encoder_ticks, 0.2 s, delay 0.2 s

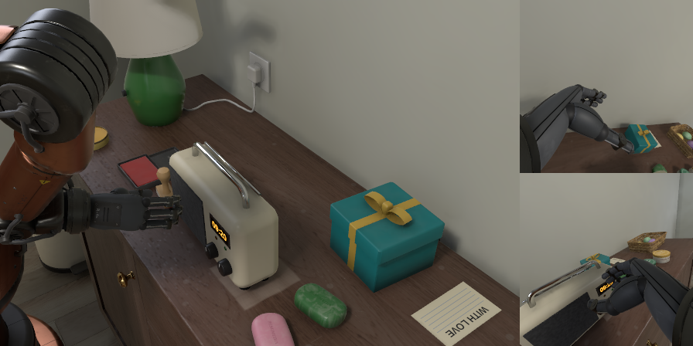R joints 47 64 1 142 -27 -102 38, 380 -273 184, 82 38 -43, 45 -89 8, 42, tips 13 12 105, 17 66 105, 4 67 105, -10 67 102. L joints 22 44 37 104 -52 -14 73, 586 -28 429, 7 -92 -39, -100 -8 1, 81, tips 13 10 103, 18 -89 104, 3 -89 105, -11 -90 102. Torso joints 271. Camera 140 -912 700, 45 68 -58, 83 -56 -2
2583,2780,2057,3663,1736,888,2480,42,13,12,105,17,66,105,4,67,105,-10,67,102,2295,2551,2468,3232,1453,1886,2875,81,13,10,103,18,-89,104,3,-89,105,-11,-90,102,271

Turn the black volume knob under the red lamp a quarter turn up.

2643,2863,2113,3606,1759,877,2610,42,13,12,105,17,67,105,4,67,105,-11,67,102,2294,2553,2465,3233,1455,1883,2873,81,13,10,103,18,-89,104,3,-89,105,-11,-90,102,273
